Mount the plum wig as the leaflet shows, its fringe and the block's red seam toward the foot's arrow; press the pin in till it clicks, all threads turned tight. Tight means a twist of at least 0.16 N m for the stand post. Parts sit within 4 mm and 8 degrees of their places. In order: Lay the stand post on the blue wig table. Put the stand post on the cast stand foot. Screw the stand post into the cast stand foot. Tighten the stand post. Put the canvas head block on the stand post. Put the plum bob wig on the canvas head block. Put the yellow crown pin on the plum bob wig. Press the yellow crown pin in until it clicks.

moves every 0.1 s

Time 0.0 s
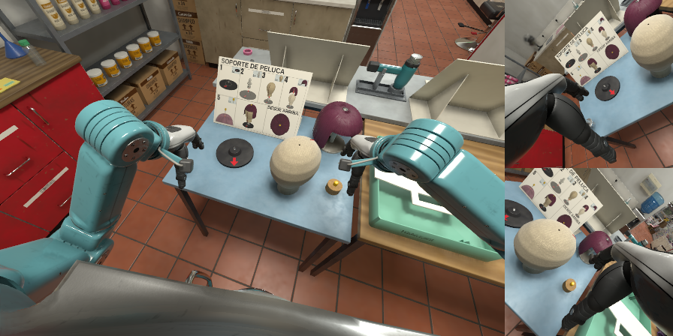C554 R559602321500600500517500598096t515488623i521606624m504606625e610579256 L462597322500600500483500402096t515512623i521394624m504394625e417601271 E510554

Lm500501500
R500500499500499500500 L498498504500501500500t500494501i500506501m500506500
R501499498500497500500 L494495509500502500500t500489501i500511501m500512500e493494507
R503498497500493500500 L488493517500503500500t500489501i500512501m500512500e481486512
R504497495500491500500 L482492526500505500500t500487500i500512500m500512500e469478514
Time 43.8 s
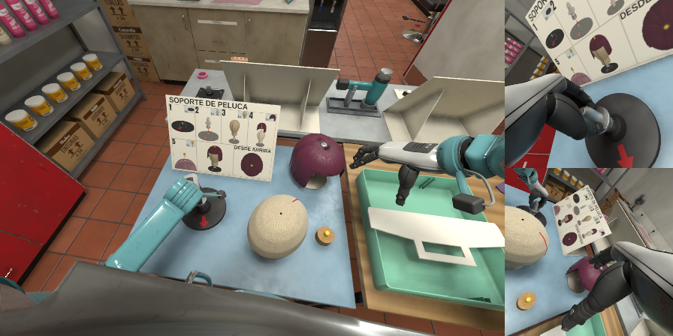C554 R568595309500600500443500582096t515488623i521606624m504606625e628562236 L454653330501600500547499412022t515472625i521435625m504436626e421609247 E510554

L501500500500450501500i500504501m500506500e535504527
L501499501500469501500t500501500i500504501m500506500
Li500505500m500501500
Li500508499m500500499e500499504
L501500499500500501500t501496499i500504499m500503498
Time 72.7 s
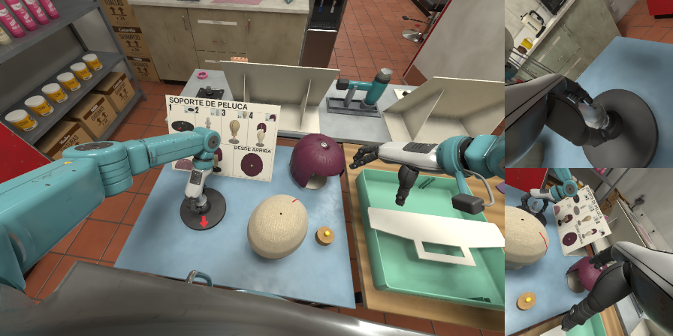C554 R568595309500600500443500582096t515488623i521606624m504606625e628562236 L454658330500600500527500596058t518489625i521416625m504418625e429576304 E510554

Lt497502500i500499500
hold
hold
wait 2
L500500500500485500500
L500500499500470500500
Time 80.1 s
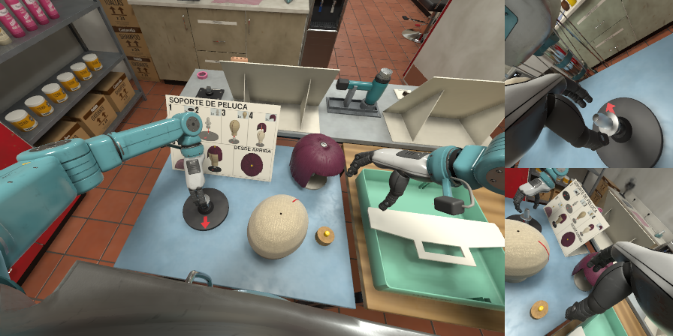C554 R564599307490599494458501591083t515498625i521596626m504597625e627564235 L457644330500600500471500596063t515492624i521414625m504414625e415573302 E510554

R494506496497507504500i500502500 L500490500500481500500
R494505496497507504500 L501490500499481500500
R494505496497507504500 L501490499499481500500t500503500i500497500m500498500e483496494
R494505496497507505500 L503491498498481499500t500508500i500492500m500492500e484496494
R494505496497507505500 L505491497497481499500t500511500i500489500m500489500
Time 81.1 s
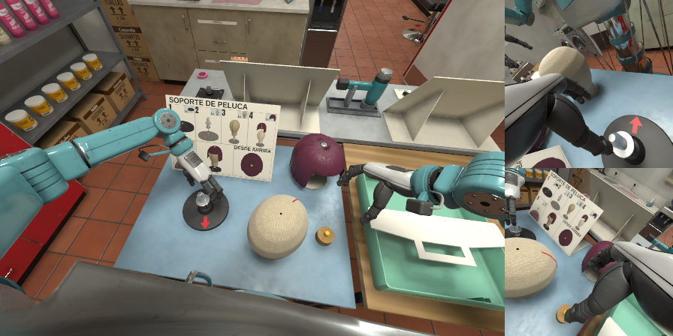C554 R557604302472595488482507598086t515497625i521598626m504597625e626569233 L463635326503599488417509555086t515504624i521403625m504402625e402573295 E510554

R494505496497507505500 L511494494493482499500
R494506496497507505500 L511494494493482499500
R494505496497507504500 L511494493493483499500
R494505496497507504500 L511493493494483500500
R494505496497507504500 L511494494494482500500e489497493
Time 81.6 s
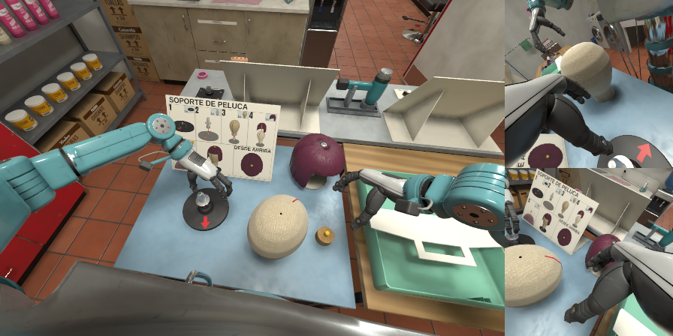C554 R553607300463592487494512599086t515497625i521598626m504597625e624572231 L469632322509597478404514524086t515504624i521403625m504402625e397573291 E510554

R494506496497507504500 L511494494493482499500
R494506496497507504500 L510493494493482499500
R494506495497507504500 L510494493493482499500
R494505495497507505500 L510494493493482499500
R494505496497508505500 L511494493494482499500
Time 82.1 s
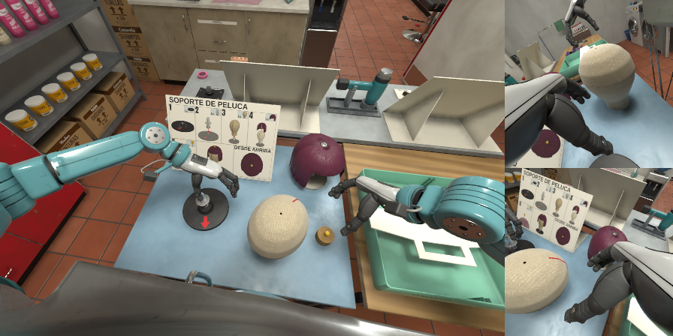C554 R550609298454588487506517598086t515497625i521598626m504597625e623575229 L475628318518594470402516490086t515504624i521403625m504402625e392572286 E510554

R494505496497508504500 L511494493494482499500
R494506496497507504500 L510494493493482499500
R494506496497507504500 L510494493493482500500
R494505496497507504500 L511493493493482500500
R494505495497507504500 L511493493493482499500
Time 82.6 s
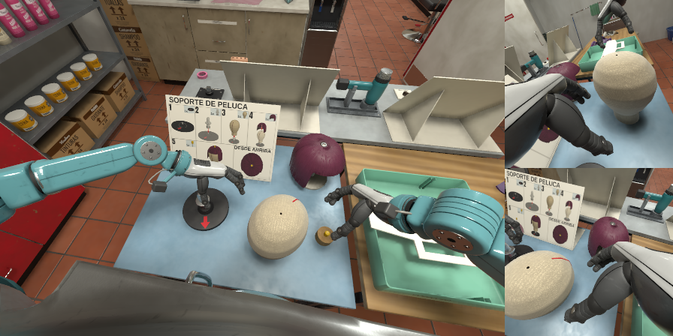C554 R546612296446583489518524596086t515497625i521598626m504597625e621579227 L481625315529590467411513457086t515504624i521403625m504402625e387570282 E510554

R494505495497507505500 L510494492493482499500
R493506495496507505500 L510494492494482499500
R494506496497507504500 L511494492494482499500
R494506496497507504500 L511494492493482500500
R495505496497506503500 L511494492492482500500
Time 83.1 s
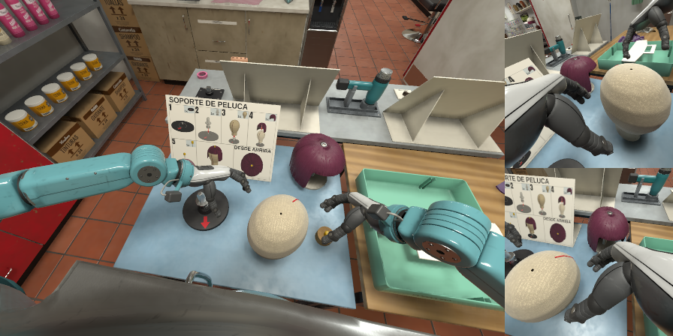C554 R543615293438578492527531591086t515497625i521598626m504597625e618583224 L487621311541586468429507429086t515504624i521403625m504402625e385570279 E510554

R495504497497505503500 L511494492493482499500
R495504497498505503500 L511494493493482499500
R496504497498505503500 L510494493493482500500
R497503497499504502500 L509494493494483500500
R498502498499503502500 L508495494495486500500e506512494
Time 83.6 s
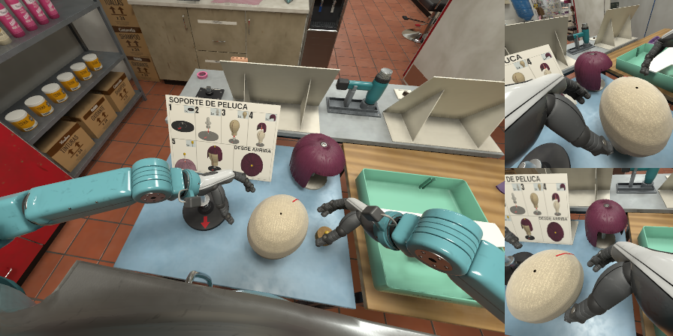C554 R541617292434575495533536587086t515497625i521598626m504597625e616585222 L492618307551582472455498411086t515504624i521403625m504402625e387577275 E510554

R497502498499502502500 L507496496496490499500e506509497
R498502499499502501500 L505498498498493500500e504507498
L502499499499496500500
hold
hold
hold
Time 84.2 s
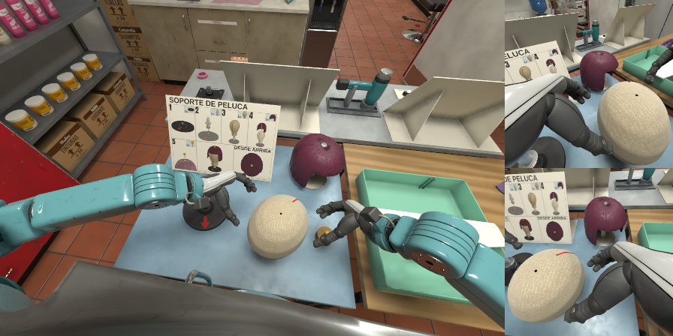C554 R540617292433574495535537586086t515497625i521598626m504597625e615586221 L494617306553580474463495407086t515504624i521403625m504402625e389580274 E510554

R499508500500501500500 L501508500500501500500
R498517499 L502517501
R497527499500502501500 L503527501499502500500
R497533500500502501500 L503533501
R498537500 L503536500
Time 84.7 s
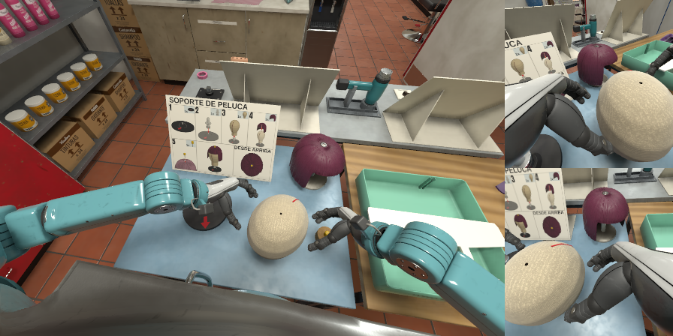C554 R539627291432573497536538585086t515497625i521598626m504597625e612589218 L495627307553580472461494408086t515504624i521403625m504402625e391583273 E510554

R498536500e492508495 L503536499
R496533501e491508498 L504534498
R493529502 L506529498
R491518503 L509518497
R489507504 L511507496
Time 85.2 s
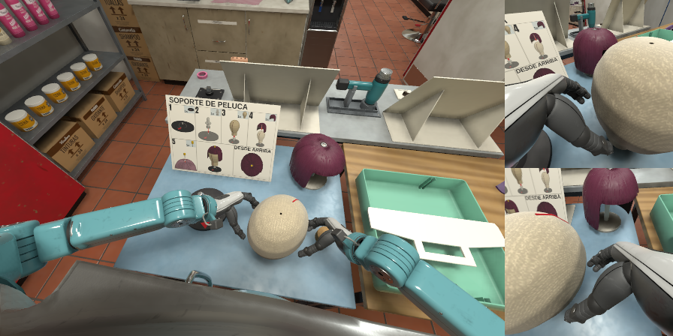C554 R536643292432573497536538585086t515497625i521598626m504597625e607594216 L498643305553580472461494408086t515504624i521403625m504402625e396590269 E510554

R489501504 L511501496
R491500504 L509500497500500500500
R494500502 L506500498t501500500
R495500501
Ri503499500 Lt504498501
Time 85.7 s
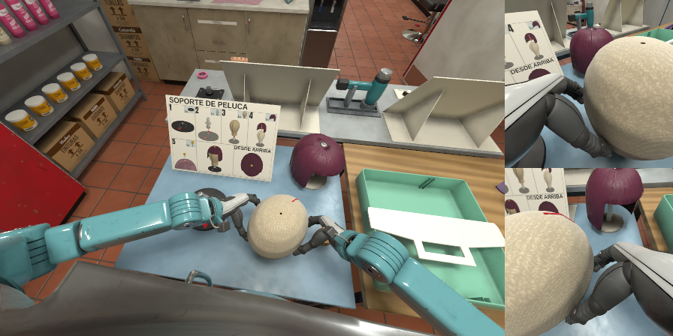C554 R533643294432574497537537585087t513496624i519598625m504597625e604597218 L501643305553581472461494408088t512505624i520403625m504402625e398592269 E510554

Rt503501500
Rt504501500 Lt505497501
R496497500i503498500 L503497498i502500500
R497491500t505501501i503498501 L503492498t506496501
R496484502i504497501 L503484499
R495476504500500501500t506500501i504496501 L502476502500501499500t507497501i503501501
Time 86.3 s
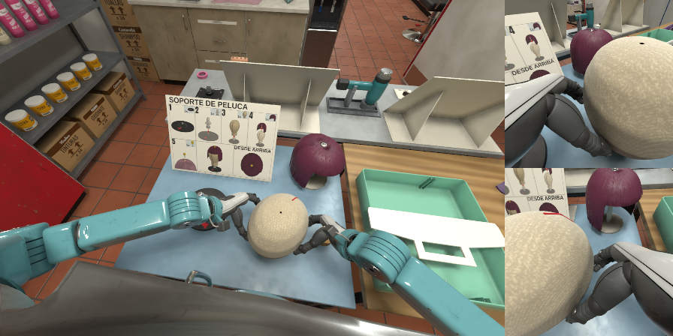C554 R533641293433574497537538585087t513497624i520600625m504597625e604596218 L501641305552581472461494408087t512504624i520402625m504402625e398592269 E510554

R490470508500502501500 L499470509500503499500t507497501
R484466515501505501500i503495501 L494466520500506499500t508497501
R480464521501507501500t507500500 L491464528500508499500i503502500
R478463523501507501500 L489464531500509499500t509496501
R477464525501507501500t507500500i503495501e472511538 L489465532499509499500i503502500
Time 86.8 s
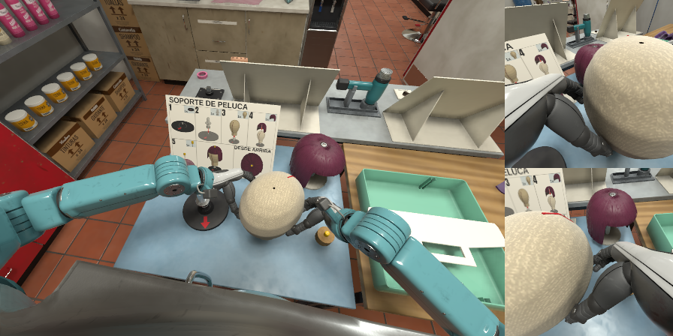C554 R527625301433574503545537581087t514496624i521599625m504597625e597601228 L496625316549581468452494412087t513505624i520402625m504402625e393580280 E510554

R476466526501508501500t507500500i503495501e469508541 L488466534499509499500t509496501
R474470528501509501500i503494501e464506541 L487469536499510499500
R471475530500510501500e460504539 L486474539500510499500i503503501
R470481531500510501500e460500537 L486481541500511499500t509495501i503503501
R469488533501510501500i502494502e467494537 L486489542500511499500
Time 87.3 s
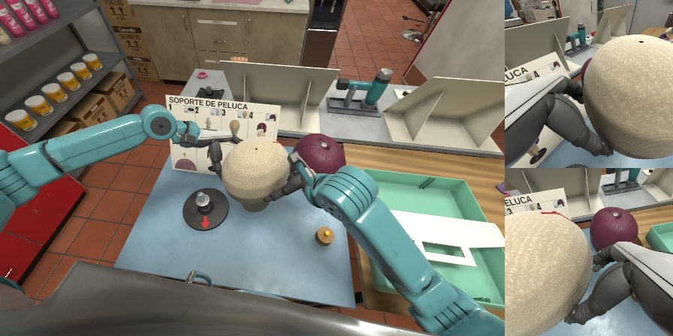C554 R515612316434574514559538572087t515495624i521598625m504597625e579603248 L487613336542581460438493422087t514505624i521402625m504402625e394569291 E510554

R471494531501510501500t507501501e474491534 L487494539500511498500
R475497527501509501500 L490497533499510499500
R479498521502507501500t507502500 L494497525500507499500
R484498516502504501500t507502500 L497497516500505499500
R489497510501502501500t502503501i500497501m500499500 L500498508500503499500t509494500
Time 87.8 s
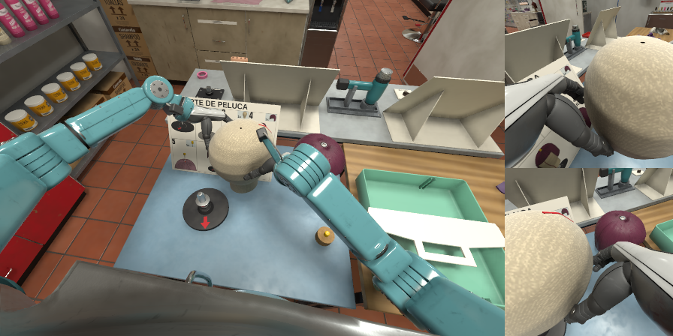C554 R505612328437574524568537563087t515496624i521598626m504597625e568600259 L479612352537580453427494432087t515505624i521403625m504402625e404568299 E510554

Rt501508501i500495500m500497500
L504498498t509493501
R497497502501500501500t503507501
Rt504504501
Rt504501501i502495502m500501500 Li502504500
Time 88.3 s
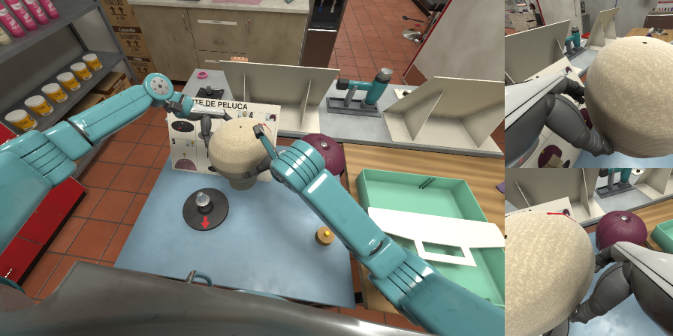C554 R504611330437574525569538562083t511499624i519600624m504595625e566600260 L479611353537581453427494432087t516504624i522402625m504402625e405568300 E510554

Rm500502500 Lt508494501 B497502497
Rt505500500i502495501 B494507493
Ri502495501 Li501504501 B490513487
Rt505501500 B486518482
Rt505501501 B482523476
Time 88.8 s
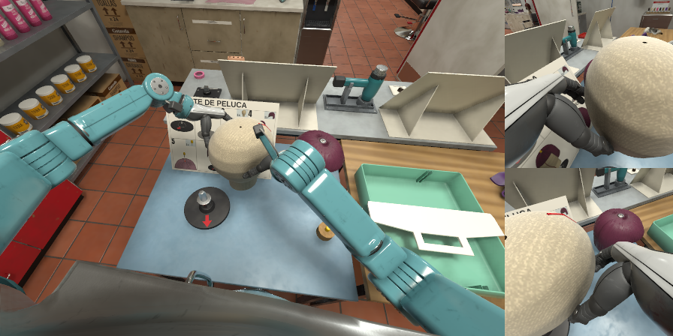C554 R504612330437574525569538562085t510498624i519600625m504596625e566600259 L479612353537581453426494432087t516504624i522402625m504402625e405568299 E510554

Rt505500501 Li501505501 B479528471
Lt507493502 B475532467
Rt505499500i502496501 B472537463
B469541459
Rt505500500 Li501505501 B467545455
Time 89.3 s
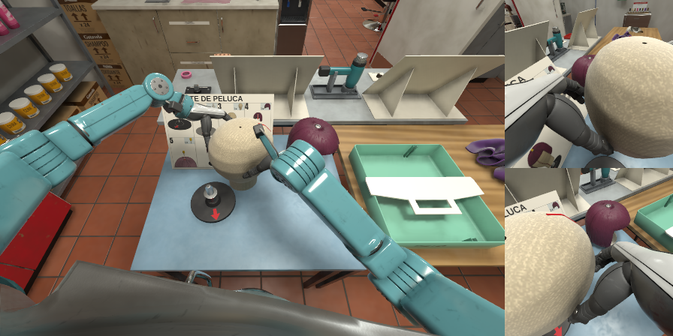C554 R504611330437574525569538562086t510498624i519600625m504596625e566600260 L479612353536581453426494433087t515504625i521402625m504402625e405568300 E510554

B465548451
Li501505502 B463551448
B461553446
Rt505499501 Lt508493501 B459555445
Lt505496501i501502501m500501500 B458556443
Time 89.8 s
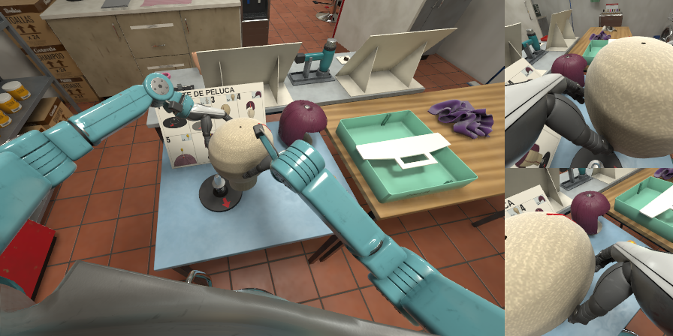C554 R504611330437574525569538562086t510498624i518600625m504596625e566600260 L479611353536581453426494432086t515504625i521403626m504402625e405568300 E510554

Lt501494501i500504500m500502500 B458558442
R497498501t505500500 Lt501489502i500507501m500504500 B458559441
Rt505504500i503494501m500499500 Lt502485502i500509501m500505500 B458559441
Rt504506501i503493502 Lt503487501 B458558442
Rt504504501 Lt504489501i502508501 B459556443
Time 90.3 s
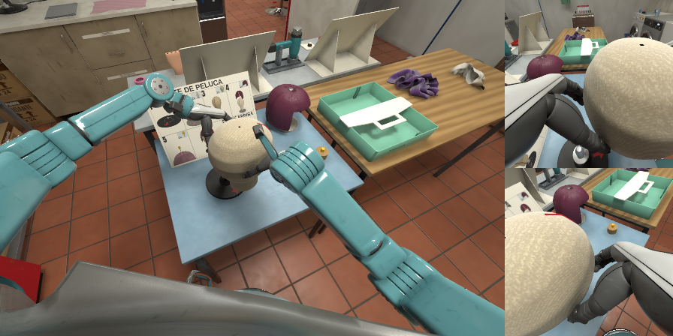C554 R504611330437574525569538562085t511499624i519601624m504596625e566600260 L479612353536581453427494432080t511500625i519403626m504407625e405568300 E510554

Rt504502501i502494501 Lt504494501i502506501m501500500 B460555444
Rt504500500i502494501m500501500 Lt504497501i502504501m500498500 B461553446
Ri502495501 Lt504499500i502502500 B462551449
Rt504500500 Lt505499500i502501500m500497500 B465548452
Ri502496501 Lt505500500 B467544455
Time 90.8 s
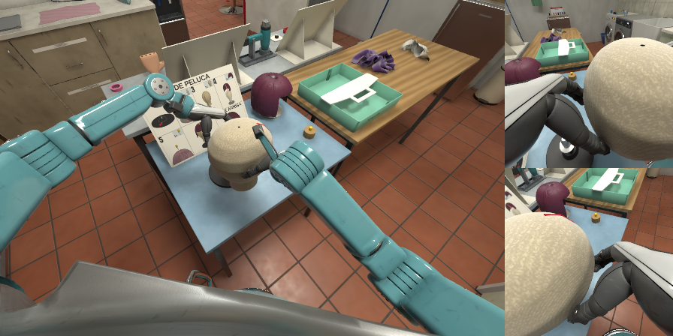C554 R504611330437574525569538562086t511498624i519600625m504596625e566600260 L480611353537581453427494432082t511502624i519403625m504406625e406568300 E510554

Li502500500 B470540458
Rt504500501 Lt504500500 B472537462
B475532467
Lt504501500m500499500 B479527472
Li502499500 B483523477
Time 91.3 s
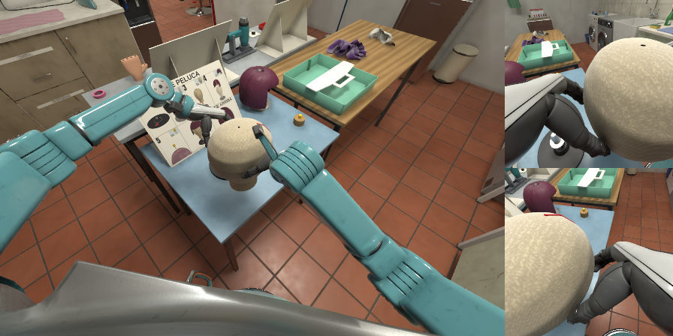C554 R504611330437574525569538562086t510497624i519600625m504596625e567600260 L480611353537580453427494432084t511503624i519403625m504405625e406568300 E510554

Rt505502500i502496501 B486518482
Rt505503500i502495501 B490512487
Rm500499500 B494507492
Rt504501501m499500500 B498503496
Ri502496501m500501500 B500505495
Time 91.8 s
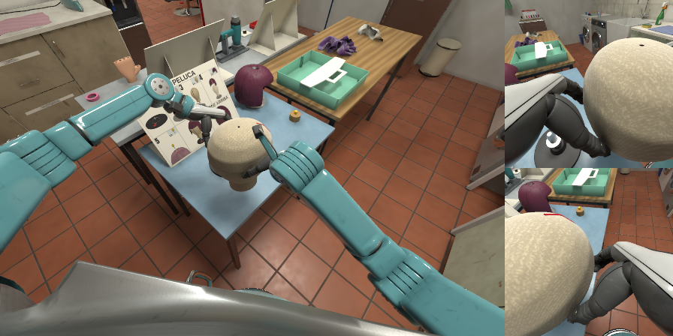C554 R504611330437574525569538562085t511498624i519600625m504596625e566600260 L480611353537581453427494432085t510504624i519403625m504404625e405568300 E510554

Rm500501500 B501512490
Rt504501500 B501520483
B502528475
Rt504502500m500499500 B502535468
Rt504501501 B503541463
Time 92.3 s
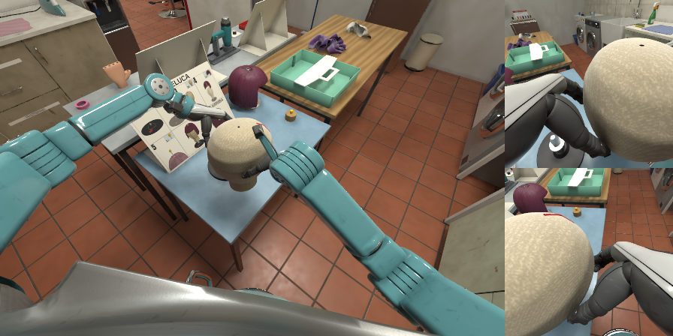C554 R504611330437574525569538562086t511497624i519600625m504597625e566600260 L480612353537581453427494432086t510504624i519402625m504404625e405568300 E510554

B504547458
Rm500501500 B505553452
Rt504500500i502497501m500501500 B506557447
Rt504501500 B506561444
Rt504502500i502495501 B506565441
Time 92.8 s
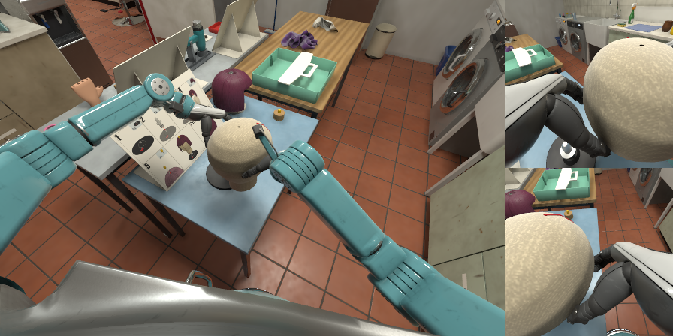C554 R504611330437574525569538562086t511497624i519600625m504597625e566600260 L480612353537580453427494432086t510504624i519402625m504404625e405568300 E510554

Ri502496501 B507568439
Rt504501501 B508569437
Rt504500501 B508570435
B508571435
B508570436
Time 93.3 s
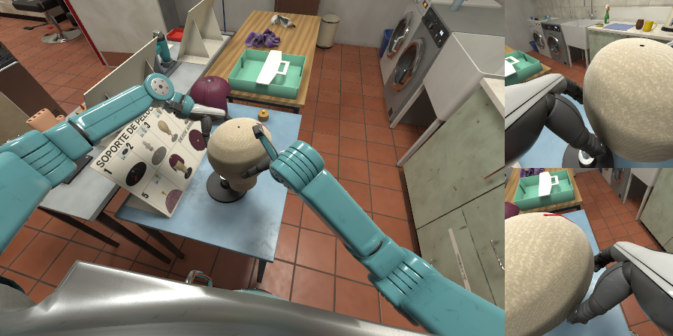C554 R504611330437574525569538562086t511497624i519600625m504597625e566600260 L480612353537580453427494432086t510504624i519402625m504404625e405568300 E510554

Rt504502500i502496501m500499500 B507569437
Rt504505501i502494501 B507567439
Rm500498500 B507564442
Rt504503501i502495501m500499500 B506560445
Rt504502500 B505555449
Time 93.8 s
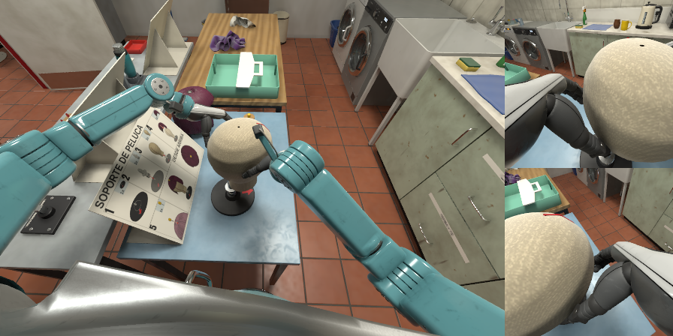C554 R504611330437574525569538562085t511498624i519599625m504596625e566600259 L480612353537580453427494432086t510504624i519402625m504404625e406568299 E510554

Rt504501500i502496501m500501500 B505550454
B504545459
Rt504500501i502497501 B503539465
B502532471
B502524477
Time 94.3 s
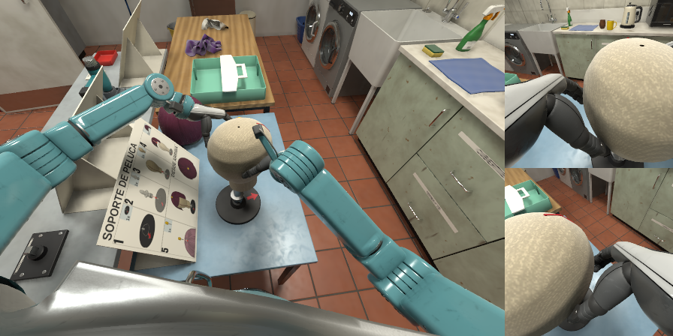C554 R504611330437574525569538562086t511497624i519600625m504596625e567600259 L480612353537580453427494432086t510504624i519402625m504404625e406568299 E510554

B501517484
Rt504503500i502495501 B500510491
Rt504505501i502494501m500499500
hold
Rt504503501i502495501
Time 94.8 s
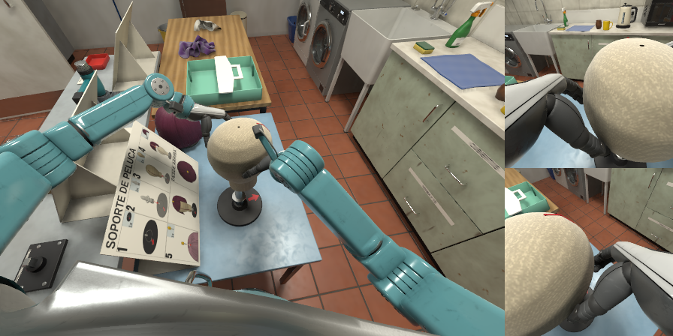C554 R504611330437574525569538562085t511498624i519600625m504596625e566600260 L480612353537580453427494432086t510504624i519402625m504404625e405568300 E510554

Rt504502500
Rt504501500i502496501m500501500
hold
Rt504500501
Ri502497501
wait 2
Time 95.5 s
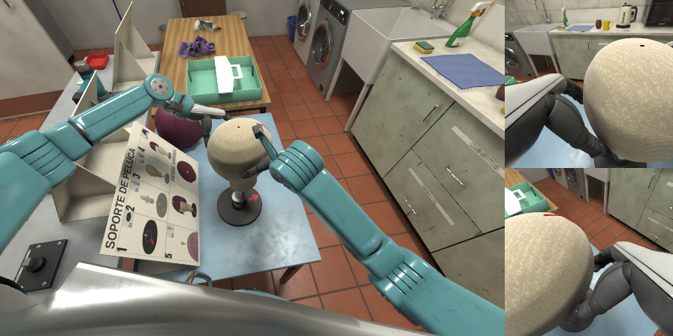C554 R504612330437574525569538562086t511497625i519600625m504596625e566600260 L480612353537580453427494432086t510504624i519402625m504404625e405568299 E510554

R497500495500500500500t504502500i502496501 L498500495500500500500
R495501489500501501500t504505501i502494501m500499500 L495500490500501501500
R492500486t504506501i502493501 L494499486
R491499485501501501500t504504501i501494501 L494499485500501500500
R492503487t504502500i501495501 L495503487500501500500
